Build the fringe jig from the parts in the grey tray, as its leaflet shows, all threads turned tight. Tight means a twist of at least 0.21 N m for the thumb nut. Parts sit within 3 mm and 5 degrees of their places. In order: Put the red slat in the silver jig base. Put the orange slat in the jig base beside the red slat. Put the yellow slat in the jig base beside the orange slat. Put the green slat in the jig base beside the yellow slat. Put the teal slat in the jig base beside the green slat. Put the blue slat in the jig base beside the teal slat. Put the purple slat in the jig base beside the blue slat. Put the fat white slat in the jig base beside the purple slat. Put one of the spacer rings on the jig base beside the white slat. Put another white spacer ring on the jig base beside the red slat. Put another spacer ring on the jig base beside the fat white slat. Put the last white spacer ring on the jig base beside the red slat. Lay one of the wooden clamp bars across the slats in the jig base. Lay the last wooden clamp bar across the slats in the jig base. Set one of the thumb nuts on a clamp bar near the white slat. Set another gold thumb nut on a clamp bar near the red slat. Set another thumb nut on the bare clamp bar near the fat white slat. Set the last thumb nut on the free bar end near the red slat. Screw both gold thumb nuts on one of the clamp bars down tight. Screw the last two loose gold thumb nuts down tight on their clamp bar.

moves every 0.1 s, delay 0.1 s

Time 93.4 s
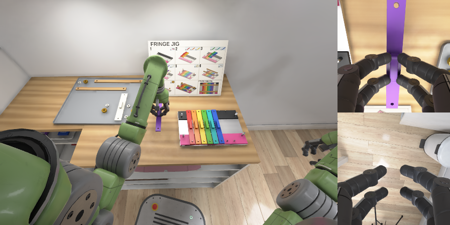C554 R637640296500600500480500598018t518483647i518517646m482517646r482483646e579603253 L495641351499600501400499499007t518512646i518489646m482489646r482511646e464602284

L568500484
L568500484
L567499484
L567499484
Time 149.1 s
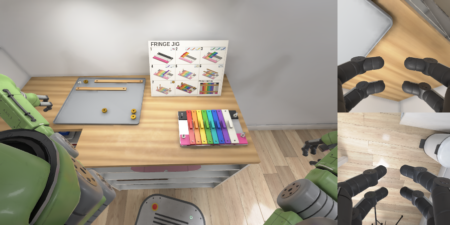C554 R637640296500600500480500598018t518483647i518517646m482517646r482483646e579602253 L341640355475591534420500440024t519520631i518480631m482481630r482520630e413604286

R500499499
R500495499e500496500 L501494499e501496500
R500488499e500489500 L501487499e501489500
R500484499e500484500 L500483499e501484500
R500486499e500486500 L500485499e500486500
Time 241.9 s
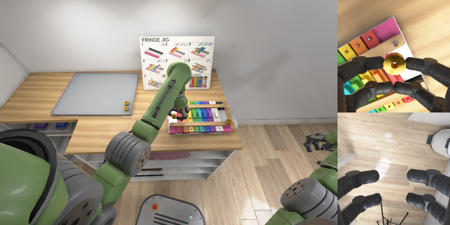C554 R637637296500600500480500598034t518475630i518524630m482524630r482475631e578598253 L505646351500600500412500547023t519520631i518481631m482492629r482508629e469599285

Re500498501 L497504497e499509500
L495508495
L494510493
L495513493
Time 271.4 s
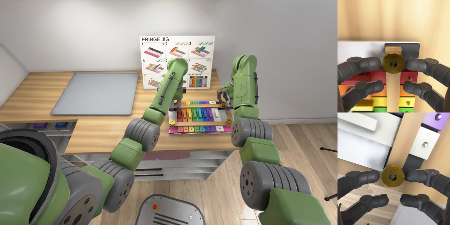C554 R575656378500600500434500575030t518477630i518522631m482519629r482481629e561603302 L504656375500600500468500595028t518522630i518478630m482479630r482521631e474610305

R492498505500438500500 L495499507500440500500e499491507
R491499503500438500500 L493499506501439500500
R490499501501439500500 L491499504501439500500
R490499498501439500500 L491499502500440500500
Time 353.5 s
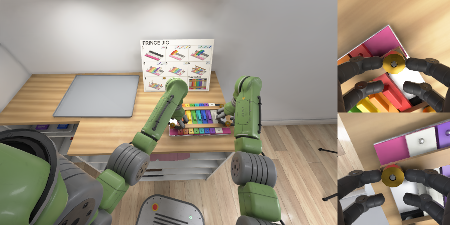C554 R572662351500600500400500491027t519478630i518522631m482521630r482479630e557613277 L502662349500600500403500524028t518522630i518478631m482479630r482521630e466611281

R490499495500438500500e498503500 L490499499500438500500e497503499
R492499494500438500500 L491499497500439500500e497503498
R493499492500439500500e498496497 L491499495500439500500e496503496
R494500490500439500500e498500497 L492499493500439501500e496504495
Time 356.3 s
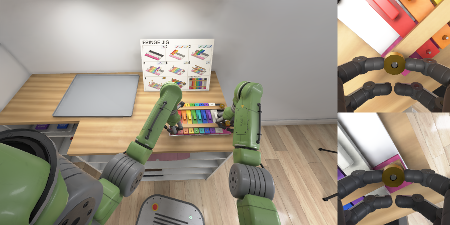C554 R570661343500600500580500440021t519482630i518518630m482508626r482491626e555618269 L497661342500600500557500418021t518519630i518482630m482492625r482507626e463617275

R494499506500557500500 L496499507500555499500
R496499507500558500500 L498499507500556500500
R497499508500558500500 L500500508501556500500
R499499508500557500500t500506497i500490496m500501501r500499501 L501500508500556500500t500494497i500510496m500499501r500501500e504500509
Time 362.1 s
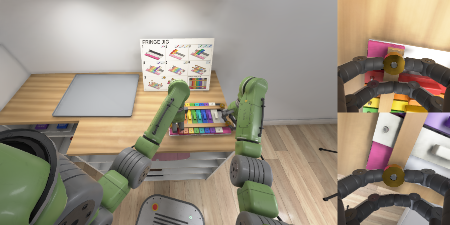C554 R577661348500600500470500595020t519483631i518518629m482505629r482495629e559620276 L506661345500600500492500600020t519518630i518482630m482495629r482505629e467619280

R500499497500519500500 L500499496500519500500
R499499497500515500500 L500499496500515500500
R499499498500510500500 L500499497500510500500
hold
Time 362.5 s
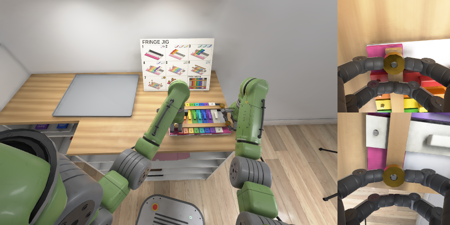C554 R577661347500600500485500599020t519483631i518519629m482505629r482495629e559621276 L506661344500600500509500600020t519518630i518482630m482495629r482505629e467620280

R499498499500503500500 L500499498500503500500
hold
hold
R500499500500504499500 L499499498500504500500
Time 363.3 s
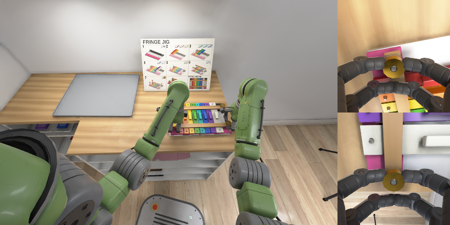C554 R577661346500600500502500600000t519495625i518507626m482505629r482495629e559622275 L506661343501600500524500597000t518506624i518493626m482495629r482505629e468620279

R504499497500506500500t499516490i500475484m500474480r500527479 L503498498500507500500t500482490i500526484m500527479r500473479
Rt499510495i500482488m500473478r500527478 Lt500490496i500518488m500525480r500474480e501496501
R502497498500501500500 Lt500489495i500519487m500526479
Rt500511493i500480486m500472477 Lt500488493i500521484m500527477r500473477
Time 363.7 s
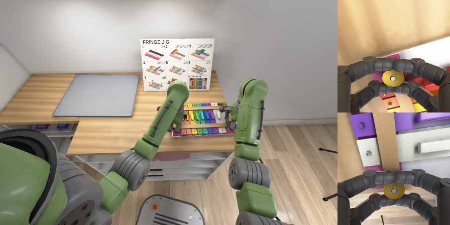C554 R576662346500600500506500600000t518496626i518507627m482505630r482496630e559623275 L506662343501600500528500596000t519504627i518494628m482496631r482505631e467621279

Rt500512492i500480485 Lt500487491i500522483m500527476r500473476
R501499499r500526476 Lm500530474r500469474
Lt500487490m500527475r500473475
Rt500513492 Li500523482
R501500498 Lt500486489
R500499499 Li500523481
Ri500479484m500470475r500529475 L502499499
Rt500512491m500473476r500526476 Lt499487489i500522481m500525475r500474475
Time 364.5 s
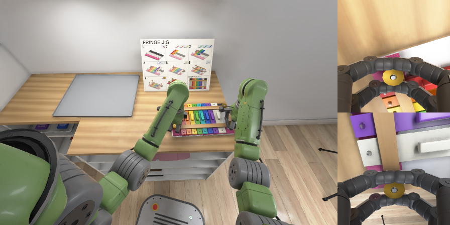C554 R576661347500600500506500600000t519496627i518506628m482505631r482496631e559623276 L505661343501600500528500596000t519503628i518494629m482496632r482504632e467620279

Ri500480484m500474475r500525475 Lt499488489i500521481r500475475
Rr500524475 Lt500489489m500524475
Rt500508493i500485487m500480479r500519479 Lt500493491i500516485m500519479r500481479
Rt500494500i500499496m500497491r500501491 Lt500507498i500500495m500501491r500498491
Rt500480503i500517502m500518499r500481499 Lt500520502i500482501m500481498r500519498
Rt500477505i500522504m500525501r500474501 Lt500526505i500475503m500474501r500525501
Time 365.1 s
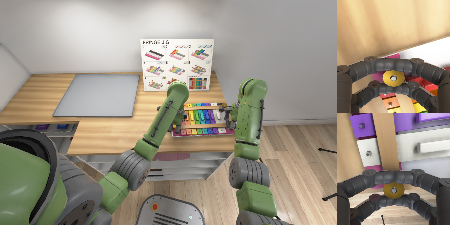C554 R576662347500600499506501600002t519490627i518508626m482506627r482494627e559623275 L505662343501600500528500596001t518509627i518492626m482494627r482507626e467621279

Rt499482504i500522505m500525504r500475503 Lt500523505i500476504m500475503r500524504
Rt499493501i500511502m500513502r500487502 Lt500510502i500487502m500487502r500513502
Ri500503500m500504500r500496500 Lt500501500i500497501m500496501r500503501
Rt500501500i500499500m500499500r500501500 Lt500497499i500502500m500501500
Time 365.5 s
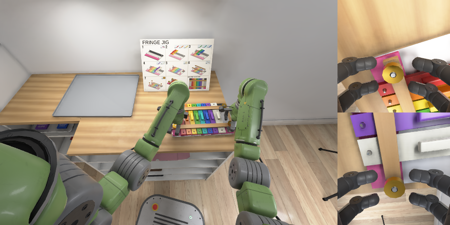C554 R576661347500600500506500600039t518473631i518528631m482529631r482471631e559623276 L506661343500600500528500596044t518530631i518470631m482471630r482529630e467620280

Rm500498500r500502500 Lt500496499i500503500m500502500r500498500
Li500503500m500502500
Rt500501500i500499500m500498500r500502500
Lt500499500m500501500r500499500
Rt500501500i500499500 Li500501500m500501500r500499500
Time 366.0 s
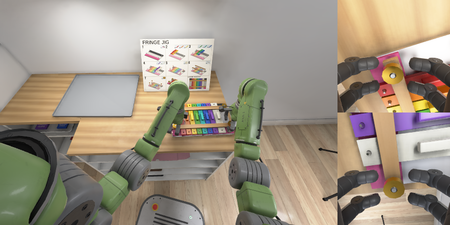C554 R576661347500600500506501600035t518474631i518526631m482526631r482474630e559623276 L506661343500600500528500596036t518526630i518474631m482474630r482526630e467620279

Rr500501500 Lm500501500
Rm500499500 Lr500499500
Rr500501500 Lt500499500i500501500m500501500r500499500
R502499499500498500500 L501499498500499500500r500499500
R505499499500495500500 L503499498500497500500
R507499500500490500500 L504500498500493500500
R507499501500485500500 L505499498500489500500
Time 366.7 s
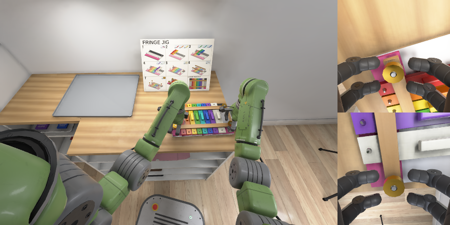C554 R578661347500600499498501600035t518475631i518526631m482525630r482475630e559622276 L507661343500600500523500597034t518525631i518475630m482474630r482526630e468620280

R506499502501478500500 L506499499500486500500
R504499504501472500500 L506499500500485500500
R501500505500461500500 L504499500500486500500
R498499507500450500500 L501500501500486500500
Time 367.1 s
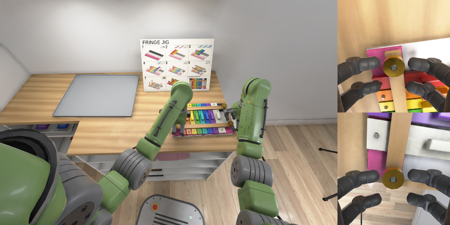C554 R580661348500600500467500594035t518475631i518526631m482525630r482475630e560620277 L509661343500600500506500600034t518525631i518475630m482474630r482525630e469618280

R494499506500443500500 L500500501501488500500
R492499505500441500500 L499499501501491500500
R491499503500440500500
R491499502501440500500 L499499499500498500500
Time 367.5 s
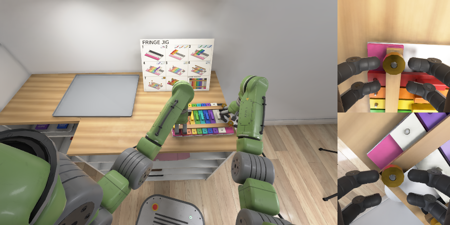C554 R577661351500600499405500530035t518475631i518526631m482525630r482475630e559616278 L509661343500600500490500600034t518525631i518475630m482474630r482525630e469618280

R490499499501440500500
R490499497500440500500
R491499495500440500500
R492500494500440500500
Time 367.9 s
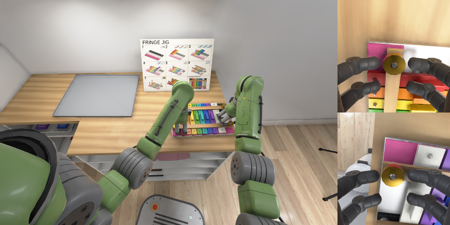C554 R573661351500600500415500447035t518475631i518526631m482525630r482475630e557613276 L509661343500600500489500599034t518525631i518475630m482474630r482525630e469618280

R493499493500441500500
R495499491500441500500
R497499492500455500500e498490492 Le501501501
R499499496500478500500
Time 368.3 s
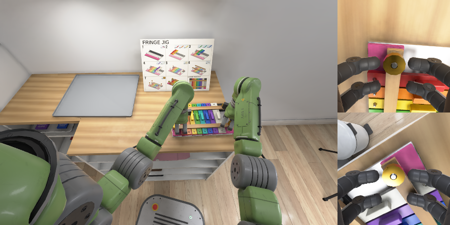C554 R572662348500600500472500404035t518475631i518526631m482525630r482475630e556611273 L509661343500600500490500599034t518525631i518475630m482474630r482525630e469618280

hold
hold
hold
R500500499500501500500t500505500i500495500m500495500r500505500 L500499499500501500500t500496500i500505500m500505500r500495500
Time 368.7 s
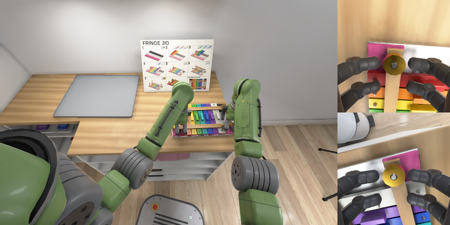C554 R571662348500600500482500402035t518475631i518526631m482525630r482475630e556610273 L509662343500600500490500599034t518525631i518475630m482474630r482525630e469619280

R500499499500502500500 L500499499500502500500
Ri500495500m500495500r500505500 L500499499500502500500t500496500i500505500r500495500
Rt500502500i500495500m500495500r500505500 Lt500497500i500505500m500505500r500495500
Rt500502500i500495500m500495500r500505500 Li500505500m500505500r500495500
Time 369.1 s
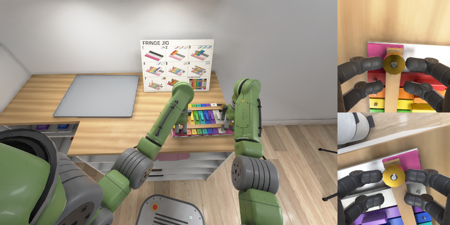C554 R572662348500600500480500402025t518479631i518521631m482520630r482480630e556610273 L509662343500600500492500600025t518521631i518480631m482480630r482520630e469619280

Rt500502500i500501500m500495500r500505500 Lt500498500i500499500r500495500
Rt500499500i500501500m500495500r500505500 L499500499t500502500i500499500m500505500r500495500
Rm500495500r500505500 Lm500505500r500495500
Rm500495500r500505500 Lm500505500r500495500
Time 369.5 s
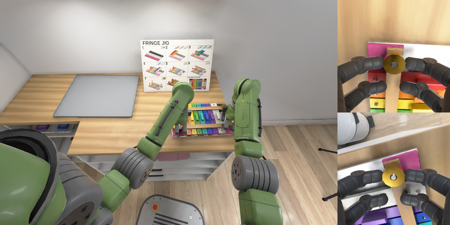C554 R572662348500600500480500402026t518479631i518521631m482514630r482486630e556610273 L509662343500600500492500600026t518521631i518479631m482485630r482514630e469619280

Rm500495500r500505500 Lt500501500m500505500r500495500
Rm500495500r500505500 L500499499m500505500r500495500
R499500499500501500500m500495500r500505500 L500499499500501500500m500505500r500495500
R500500499500504500500m500495500r500505500 L500499499500504500500m500505500r500495500
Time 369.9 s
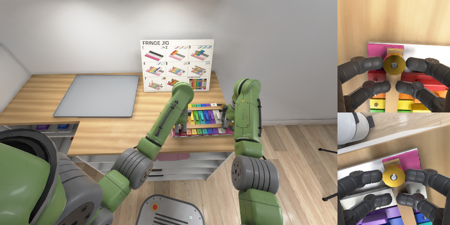C554 R572662348500600500480500402026t518479631i518521631m482509631r482491631e556611273 L509662343500600500492500600027t518522631i518479631m482490630r482509630e469619280

R500499500500508500500t500503499i500498499m500499499r500501499 L500499498500508500500m500505500r500495500
R500499501501513500500t500511496i500486494m500489493r500511493 L499499497500513500500t500492498i500507497m500505497r500495497
R500499502501516500500t500505500i500497500m500497500r500503500 L499500496500516500500t500485494i500519490m500515489r500485489
R500499501500514500500t500505498i500496498m500496498r500504498 L499500497500514500500t500479488i500527482m500523479r500477479
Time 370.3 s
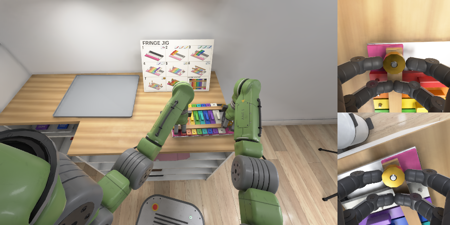C554 R572662348500600500466500406021t518482630i518519630m482506629r482494629e556611273 L509662343500600500506500600023t518519630i518481631m482494630r482506631e469620280

R500499500500509500500t500512494i500485492m500486491r500514491 L499500498500509500500t500480487i500529480m500525478r500475478
R500499499500504500500t500519488i500474483m500477480r500523480 Lt500479487i500530480m500526479r500474479
R500499499t500520487i500472481m500474478r500526478 L500499498500502500500t500480488m500525480
Rt500521486i500471480m500473477r500527477
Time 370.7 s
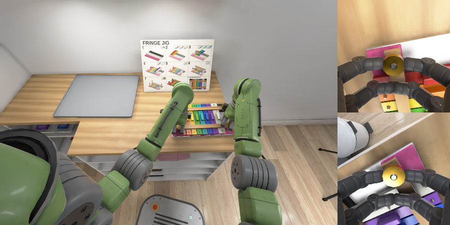C554 R572662349500600500456500410019t518483630i518518630m482505629r482495629e557612274 L509662342500600500517500599020t519517630i518482630m482495629r482505629e469620279

Ri500471481m500474479r500526479 Li500529481
Rt501520487
hold
R500498499500502500500 L502499498500501499500
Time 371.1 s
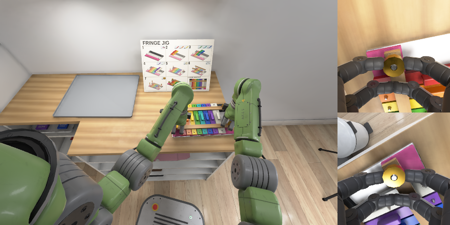C554 R572662349500600500456500410019t518484630i518518630m482505630r482495629e557612274 L509662342500600500518500598018t520517630i518482629m482495629r482505629e469620279

R500499499500505500500 L502499498500504499500
R500499499500509500500 L502499497500508500500
R501499500500513500500 L502499496500512500500
R501499500500516500500 L502499495500514500500
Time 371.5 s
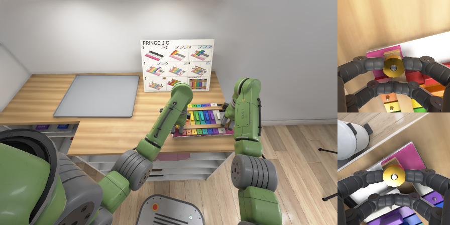C554 R572662349500600500447500415019t518484631i518519630m482505630r482495629e557612274 L509662342500600500528500596017t520516630i518483629m482495629r482505629e469621279

R501499500500517500500 L502499495500515500500
R501499500500515500500 L503499495500514500500
R502499499500511500500 L503499496500510500500i501527483
R502499498500506500500t500519488i500476485m500472478r500527478 L503498497501506500500t499485491i501523485m500527479r500473478
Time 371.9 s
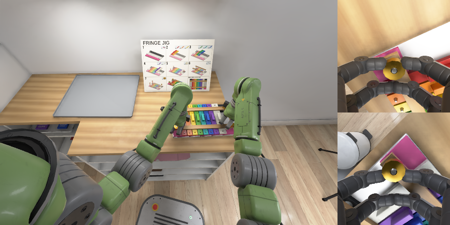C554 R573662350500600500433500426009t518486629i518512628m482506630r482496629e557613275 L508663340500600499545501589000t519505624i518493626m482495629r482505629e468622278

Ri500477484r500527478 Lt499491496m500528478r500472478
R500499498 Lt499490495i500520486
Rt500520486i500476482m500470476r500528477 L503497499500500500500t500489493i500520485m500529476r500470476
Lt500488493i500521485m500530476r500469475
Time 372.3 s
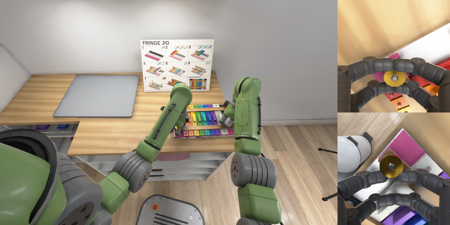C554 R573662350500600500432500427009t518487630i518511629m482506630r482496630e557613275 L508663341500600500547500588000t518505626i518494627m482495630r482505630e468622278

hold
Rt501516488i500479484m500474479r500525480 L503497499t500491494i500518487m500527479r500473478
Rt502505495i500492494m500490492r500508492 Lt500502499i500505495m500510490r500490490
Rt502492500i500508500m500511499r500487499 Lt500515503i500488501m500488498r500512498
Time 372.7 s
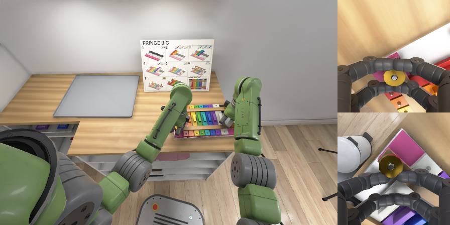C554 R573662350500600500431500427009t517487630i518511629m482505630r482495630e557613275 L508663341500600500547500588000t519506627i518493628m482495630r482505631e468622279

Rt501487501i500514502m500519501r500479501 Lt500520505i500481502m500480499r500520499
Rt500487501i500515502m500523501 Lt500522506i500479503m500481501r500519501
Rt500490501 Lt499512503r500514501
Rt500497500i500504500m500506500 Lt499503501i500495501r500506501
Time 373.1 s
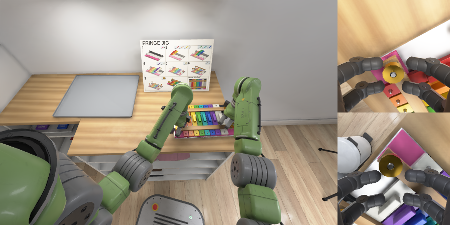C554 R573662350500600500431500428037t518473631i518526630m482527630r482476631e557613276 L509662341500600500547500588039t518528632i518473630m482476630r482524631e468622279

Rt500501500 Lt500498499i500501500r500502500
Ri500499500m500498500 Lt500497498i500502500
hold
hold
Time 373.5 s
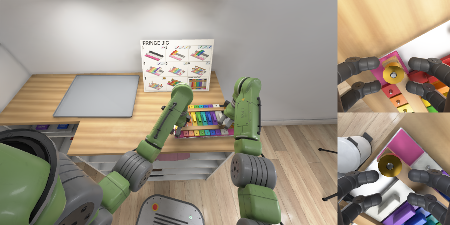C554 R573662350500600500430500428035t518475631i518525630m482525630r482475631e557613276 L509662341500600500547500588034t518525630i518475630m482475630r482525631e468622279

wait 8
R500498499 L499499499
R500496499 L499497499
R499494499 L500494499
R499489499 L500489499
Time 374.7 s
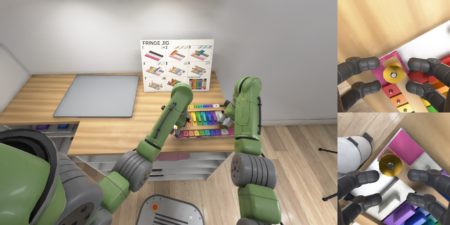C554 R573661350500600500430500428035t518475631i518525630m482525630r482475631e557612276 L509661341500600500547500588034t518525630i518475630m482475630r482525631e468621279

R499482499 L500482499
R501476498501501500500 L497474502500499500500
R504474496500502500500 L494469507500498500500
R512473490500504500500 L485467518500494500500
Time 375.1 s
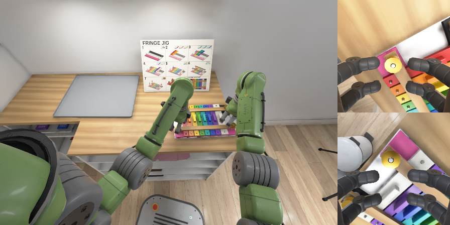C554 R573653349500600500429500429035t518475631i518525630m482525630r482475631e557608276 L508652342500600500546500589034t518525630i518475630m482475630r482525631e469614281

R523472482500507500500 L474467534500490500500
R532474475499509500500 L467469543500488500500
R536476473499510500500 L468473542500488500500
R535480473499510500500 L474480533501490500500
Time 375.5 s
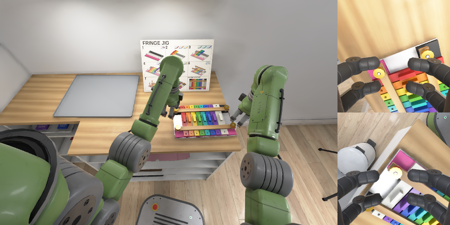C554 R585642341500600500422500438035t518475631i518525630m482525630r482475631e561602271 L496639358500600499531501595034t518525630i518475630m482475630r482525631e468603291

R532483475500509500500 L482487522501493500500
R525486479500508500500 L490492511
R517490486499505500500
R509494492499503500500 L499499500
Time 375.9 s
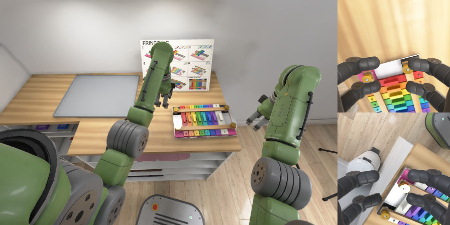C554 R596636333500600500415500447035t518475631i518525630m482525630r482475631e565599266 L491636364500600500525500597034t518525630i518475630m482475630r482525631e467600296

hold
hold
hold
hold
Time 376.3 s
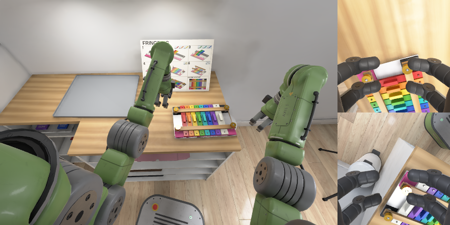C554 R597636332500600500415500448035t518475631i518525630m482525630r482475631e565598266 L491636364500600500525500597034t518525630i518475630m482475630r482525631e467600296

hold
hold
hold
hold
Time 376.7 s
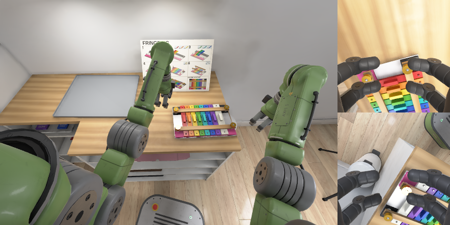C554 R597636332500600500415500448035t518475631i518525630m482525630r482475631e565598266 L491636364500600500525500597034t518525630i518475630m482475630r482525631e467600296

hold
hold
hold
hold
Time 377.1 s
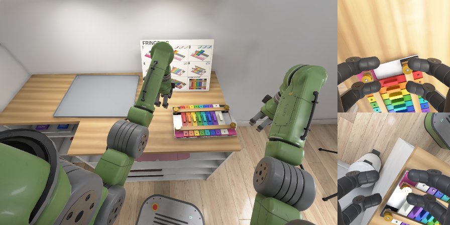C554 R597636332500600500415500448035t518475631i518525630m482525630r482475631e565598266 L491636364500600500525500597034t518525630i518475630m482475630r482525631e467600296

done
